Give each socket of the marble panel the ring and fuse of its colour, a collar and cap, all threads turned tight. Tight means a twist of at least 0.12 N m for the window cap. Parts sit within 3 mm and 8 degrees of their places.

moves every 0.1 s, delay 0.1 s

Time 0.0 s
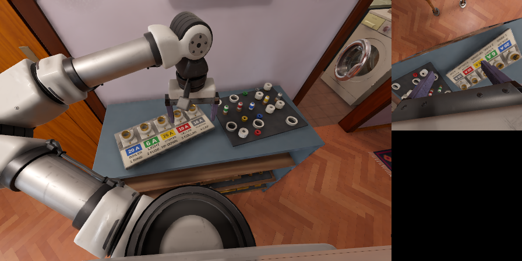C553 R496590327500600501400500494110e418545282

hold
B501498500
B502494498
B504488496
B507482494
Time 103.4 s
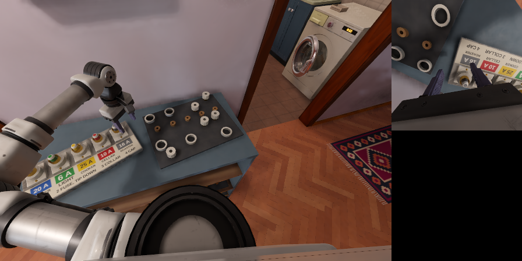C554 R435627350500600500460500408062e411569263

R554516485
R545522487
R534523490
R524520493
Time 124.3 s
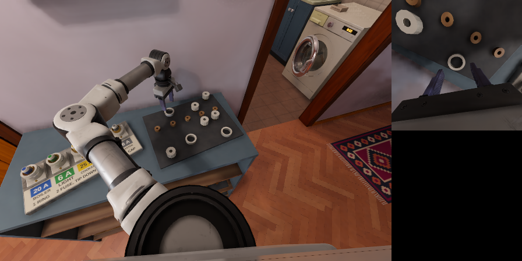C554 R468639393500600500460500408062e432576309

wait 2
R500506501
R500512501
R500518500
R500521499
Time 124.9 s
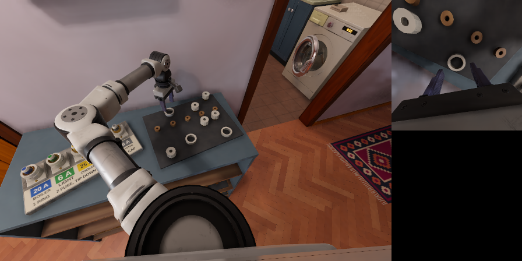C554 R467640393500600500460500408062e432577310

R500520499
R500516500
R500513500
R500511500
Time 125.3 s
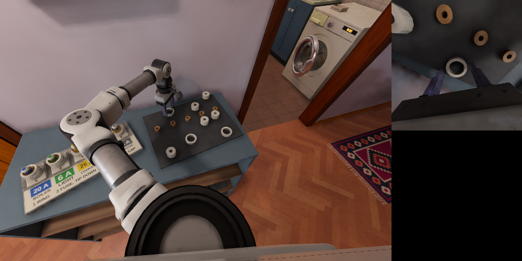C554 R467648393500600500460500408062e433581310

R500506500
hold
hold
hold
hold
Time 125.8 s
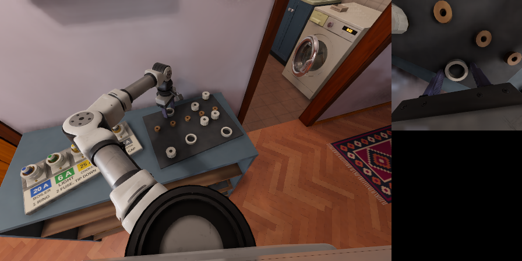C554 R467652393500600500460500408062e433582310

R500500500500500500480
hold
hold
hold
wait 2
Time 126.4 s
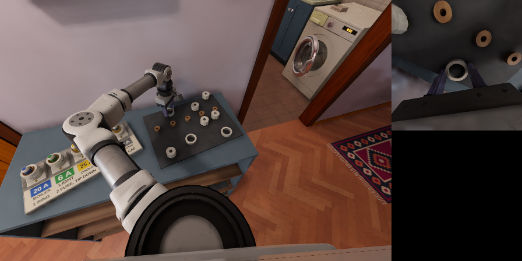C554 R467652393500600500460500408049e433582310

R500500500500500500492
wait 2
R500492500
R500481500
R499465500
R496455498
R485453490e490481489
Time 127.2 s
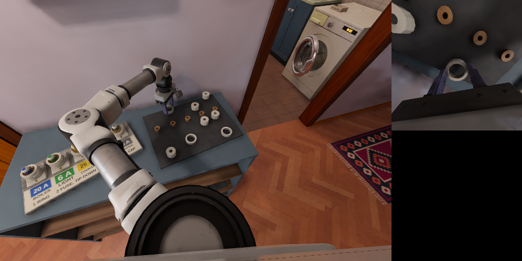C554 R467645393500600500460500408049e432578309

R473461481e483484479
R461475473
R455487468
R452496466
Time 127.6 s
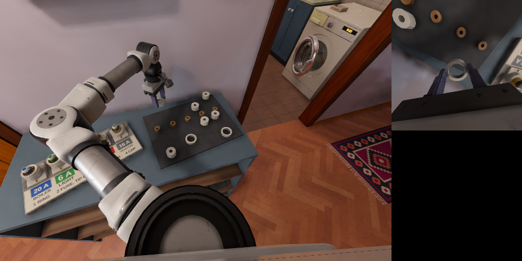C554 R457629386500600500460500408049e426571301

R452499466
R452500467
R452500467
R452500466
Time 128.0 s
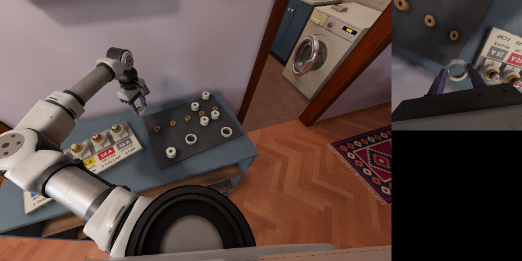C554 R438628372500600500460500408049e417571284

R452500466
R452500466
R452500466
R452500466
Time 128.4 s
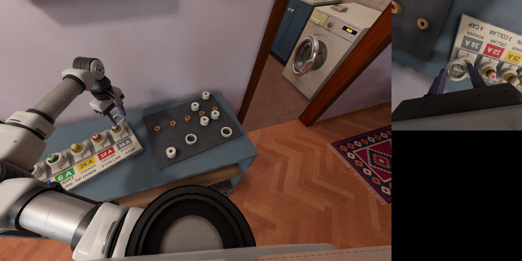C554 R420628360500600500460500408049e411571268

R452500467
R452501467
R453501467
R457502470
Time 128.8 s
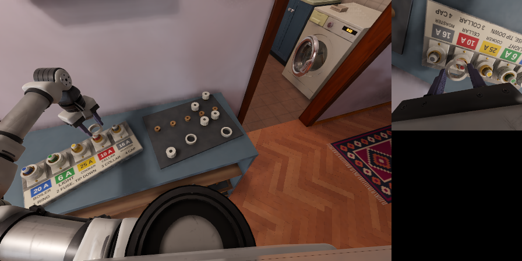C554 R397628345500600500460500408049e410571255

R463503474
R473508481
R481513486
R490516493e499512498
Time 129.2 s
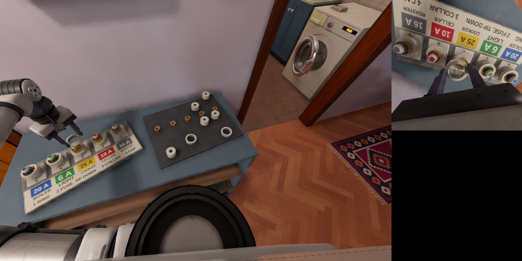C554 R383629335500600500460500408049e409572248

R496515497
R500510500
hold
hold
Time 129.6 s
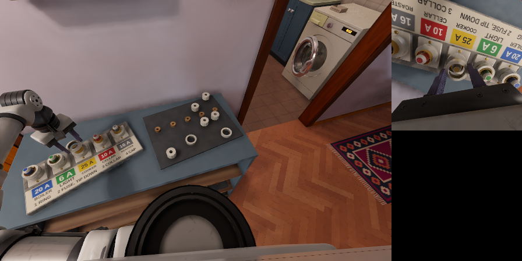C554 R379636332500600500460500408049e409577247

hold
R501502500
R501505501
R500509500
R500511500
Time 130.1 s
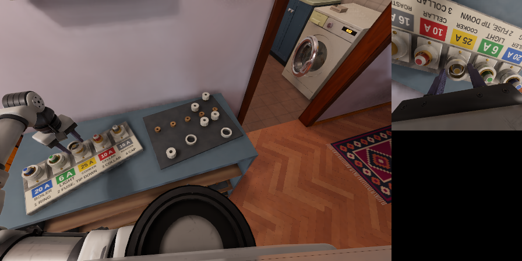C554 R380638332500600500460500408049e409577247

R500511500
R500510501
R500506500
hold
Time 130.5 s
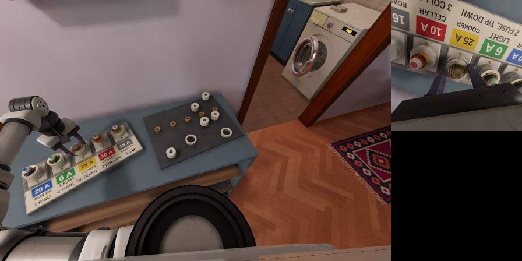C554 R380642333500600500460500408049e409579247

hold
R500500500
R500500500500500500510
hold
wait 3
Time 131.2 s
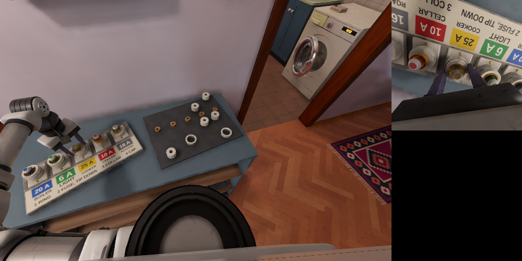C554 R380642332500600500460500408054e409580247

hold
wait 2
R500492500
R501483501500500500503
R508471502
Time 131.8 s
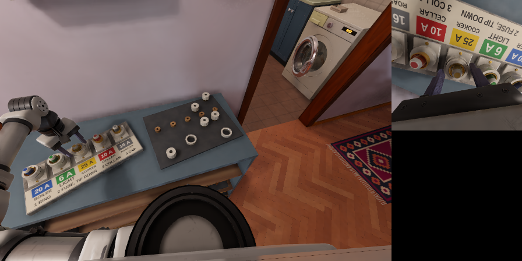C554 R380640332500600500460500408059e409579247

R518465503
R533472505
R547484508
R556494509
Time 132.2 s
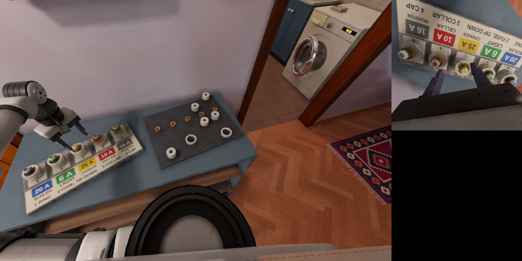C554 R389629334499600500460500408062e409573246

R557498509
R557500509
R557500509
R557500509e500502515
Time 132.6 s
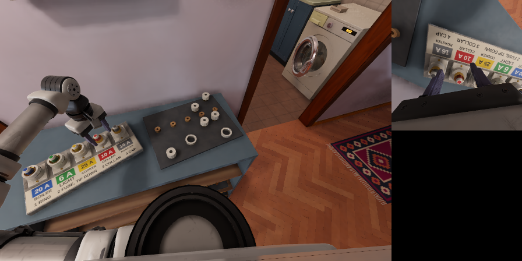C554 R413628338499600500460500408062e409571246

R557500509e500503518
R557500510
R556500510
R556501509
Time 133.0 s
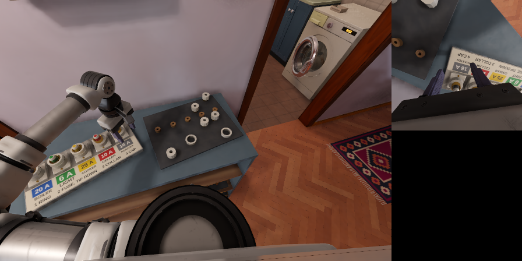C554 R436628341499600500460500408062e410571253

R557500509
R557500509
R557500509
R557502509
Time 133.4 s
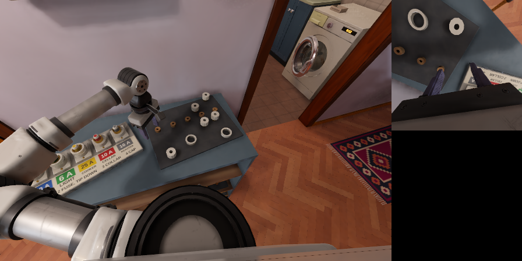C554 R457628344500600500460500408062e411570266

R556504510
R554511509
R551517508e518509542
R543522507e516514536
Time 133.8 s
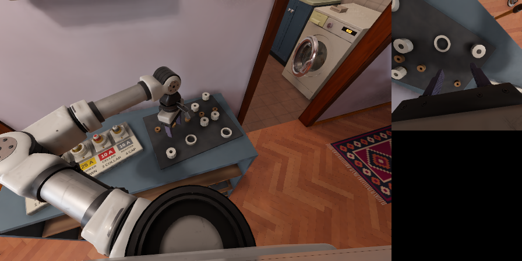C554 R480630348500600500460500408062e416570284

R533522506
R522519503
R513515501
R506507501
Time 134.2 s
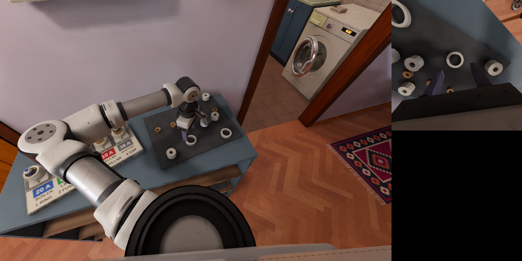C552 R495639351500600500461500408062e422574297

hold
R500500500
hold
R500501500e499505500
R500506500
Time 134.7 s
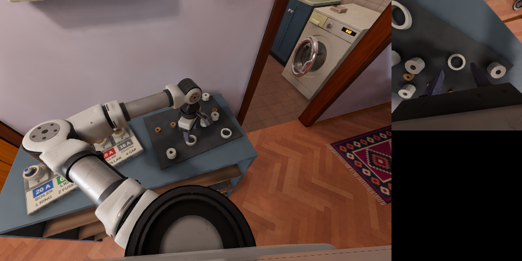C552 R496640352500600500461500408062e423575298

R500511500
R500516500
R500521499
R500520500
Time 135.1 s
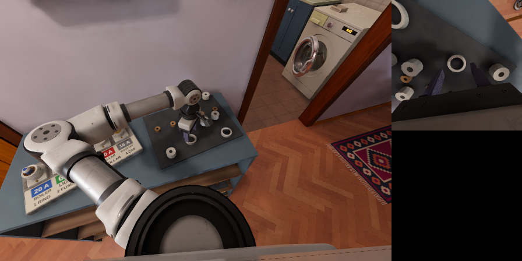C554 R496643350500600500460500408062e423578297

R500517500
R500513500
R500510500
R500506500
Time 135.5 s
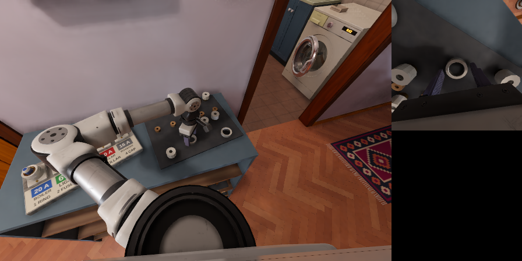C554 R496651350500600500460500408062e423582297

hold
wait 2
R500500500500500500479
hold
hold
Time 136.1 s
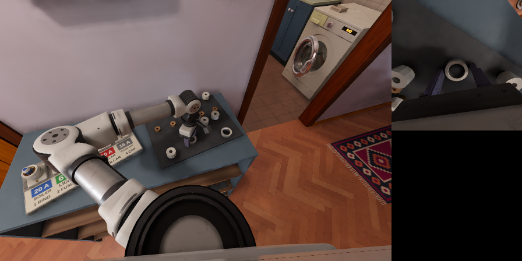C554 R496653350500600500460500408062e423583297

hold
hold
hold
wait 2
R500492500
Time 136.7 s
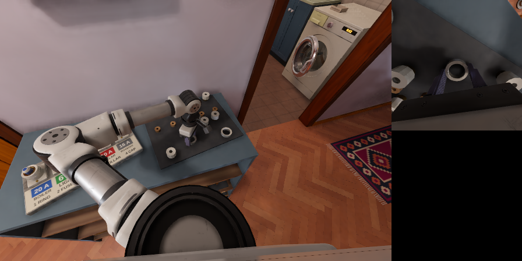C554 R496653350500600500460500408050e423583297

R500482500
R499467501
R497457500
R485455499
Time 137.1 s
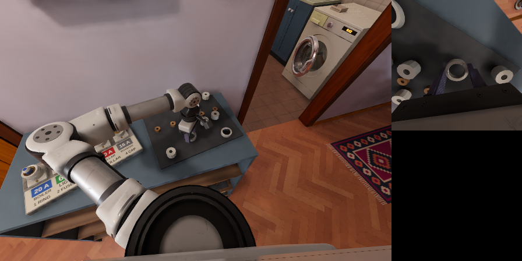C554 R496643350500600500460500408050e423579297

R471460498e488482477
R457472497e485491469
R449485497
R445495497
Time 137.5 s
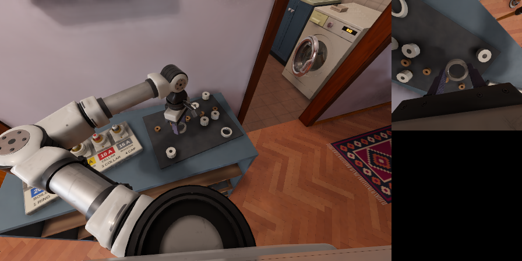C554 R483628350500600500460500408050e418571288

R443500496
R443500496
R444500496
R444500497
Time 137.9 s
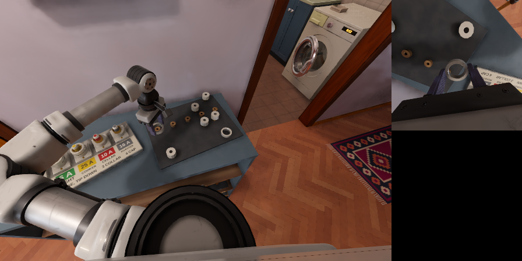C554 R460629348501600500460500408050e412572272

R443500497
R443500497
R444500496e497505479
R444500496
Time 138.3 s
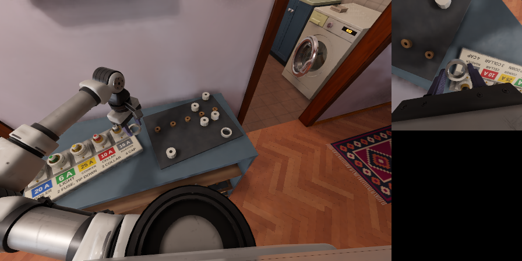C554 R436629347500600500460500408050e410572261

R444500497
R444500497
R446501496
R452502496500500500500
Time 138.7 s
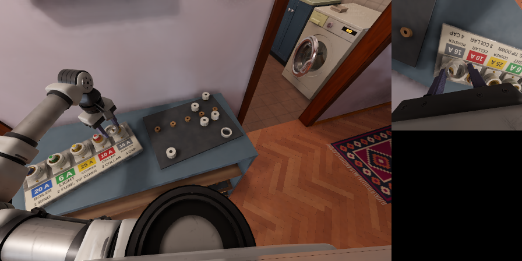C554 R413629346500600500460500408050e410573256

R459504498
R470509499
R480515499
R490516499
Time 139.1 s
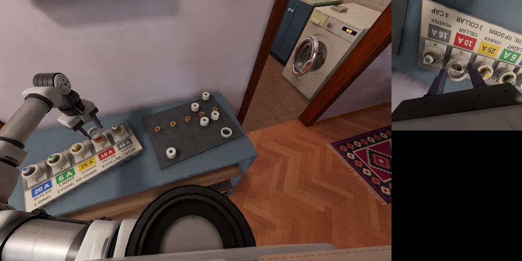C554 R399631345501600500460500408050e410574255

R496514500
R500508500
hold
R500500500
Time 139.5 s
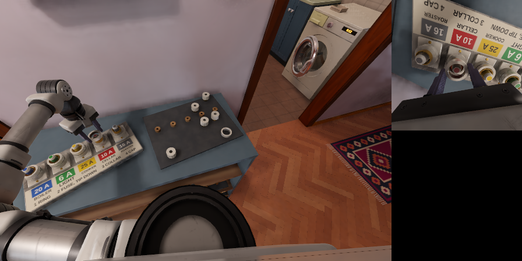C554 R396636345500600500460500408050e409576255

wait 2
R501502500
R501505500
R500509500
R500511500
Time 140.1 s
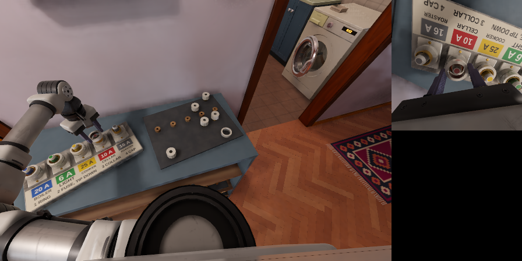C554 R396637345500600500460500408050e409577255

R500511500
R500510500
R500506500
hold
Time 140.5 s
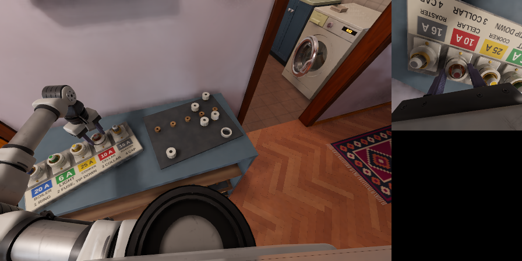C554 R396642345500600500460500408050e410579255

R500500500
hold
R500500500500500500510
R500500500500500500509
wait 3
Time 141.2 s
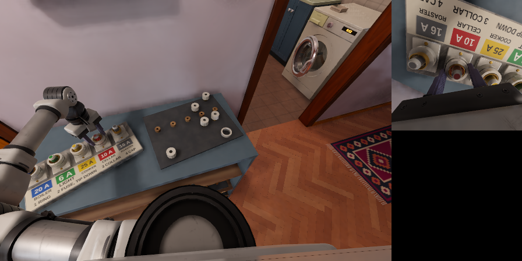C554 R396642345500600500460500408051e410579255

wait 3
R500492500
R501482500500500500503
R508470501
R518465502
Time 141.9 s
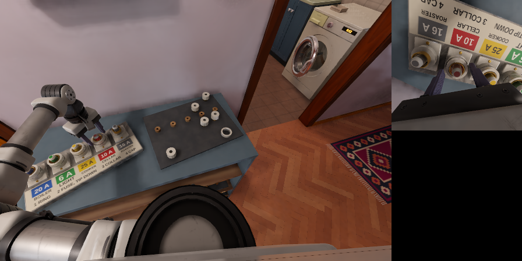C554 R396639345500600500460500408059e410578255

R534472504
R548484506e501494504
R556494507500500500500e500500507
R558498507
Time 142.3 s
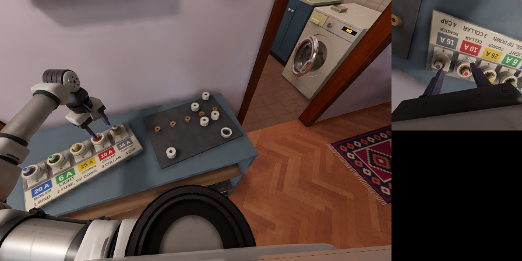C554 R406628346500600500460500408062e410572255

R558499507
R558502506
R557500507
R558500507
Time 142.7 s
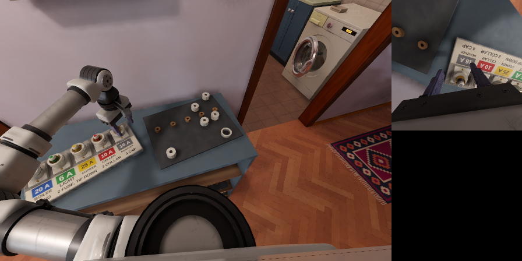C554 R433628349500600500460500408062e410572261

R558500507
R557500507
R557500507
R558500507
